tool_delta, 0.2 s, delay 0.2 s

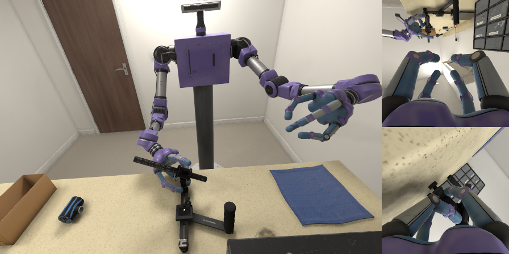R -68 554 459, 64 35 -68, 24 -94 -26, 87, tips 0 34 122, 9 0 178, 0 140 161, -30 1 180. L 312 310 462, -91 24 -33, 41 61 -67, 46, tips 0 33 179, 33 0 179, 0 -33 179, -33 0 179. Camera 600, -4 53 85, 100 8 0

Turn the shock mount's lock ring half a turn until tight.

R501500504500467511499t500501501i497500499m500500499r508496497 L500500500500500500501t500500500i500500500m500500500r500500500
